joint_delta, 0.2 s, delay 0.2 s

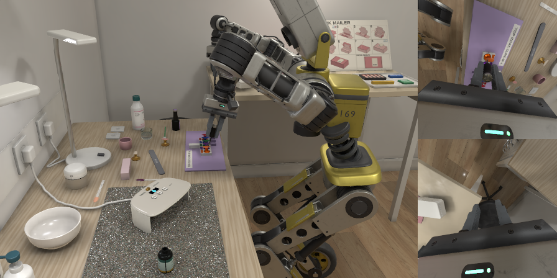R joints 100 72 -73 102 -81 115 -117, 386 -376 918, 0 0 -100, 50 87 0, 35. L joints 129 26 -115 128 100 -69 17, 348 84 833, 25 6 -97, 94 22 26, 18. Torso joints 224. Base. Camera 199 1172 1314, 13 -90 -42, -99 -15 0

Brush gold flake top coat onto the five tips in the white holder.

L498502498492498498492482 B500500500
